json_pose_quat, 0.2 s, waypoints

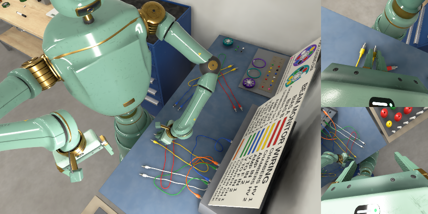R 419 -223 405, 0 0 -100, 0 -100 0, 110. L 278 52 24, -55 -36 -75, -55 84 0, 10. Base. Camera 749 -115 993, -52 23 -82, 55 83 -11
{"right": {"position": [0.419, -0.223, 0.405], "rotation": [0.000, 1.000, 0.000, -0.001], "gripper": 0.110}, "left": {"position": [0.278, 0.052, 0.024], "rotation": [0.337, 0.266, -0.897, 0.102], "gripper": 0.010}, "base": [0.000, 0.000, 0.000]}

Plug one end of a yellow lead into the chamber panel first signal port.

{"right": {"position": [0.419, -0.224, 0.405]}, "left": {"position": [0.283, 0.056, 0.051], "rotation": [0.342, 0.215, -0.911, 0.083], "gripper": 0.000}}
